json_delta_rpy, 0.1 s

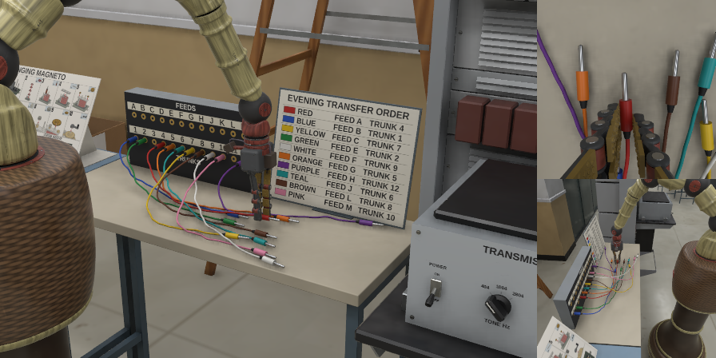R 634 -173 38, 0 -4 -100, -97 -24 1, 12. Base. Camera -649 -1320 803, 70 61 -36, 65 -76 -1

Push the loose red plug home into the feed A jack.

{"arm": {"position": {"x": 0.0, "y": 8.8, "z": 22.5}, "rotation": {"roll": 0.0, "pitch": 0.0, "yaw": 1.5}, "grip": 0.00}}
